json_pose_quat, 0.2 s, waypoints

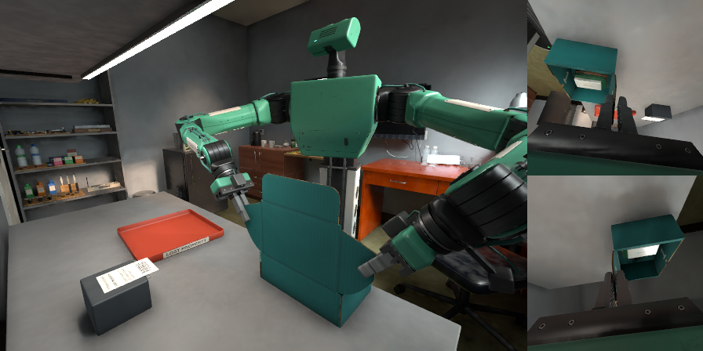R 589 -89 168, 18 61 -77, -96 27 -1, 6. L 682 228 169, -17 -63 -76, 96 -27 1, 9. Base. Camera 1099 256 429, -84 -48 -23, -49 87 -2
{"right": {"position": [0.589, -0.089, 0.168], "rotation": [0.273, -0.570, 0.748, 0.203], "gripper": 0.006}, "left": {"position": [0.682, 0.228, 0.169], "rotation": [0.214, 0.750, 0.563, -0.273], "gripper": 0.009}, "base": [0.000, 0.000, 0.000]}

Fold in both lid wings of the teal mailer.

{"right": {"position": [0.589, -0.090, 0.168], "rotation": [0.269, -0.569, 0.749, 0.209], "gripper": 0.003}, "left": {"rotation": [0.211, 0.750, 0.564, -0.273], "gripper": 0.006}}
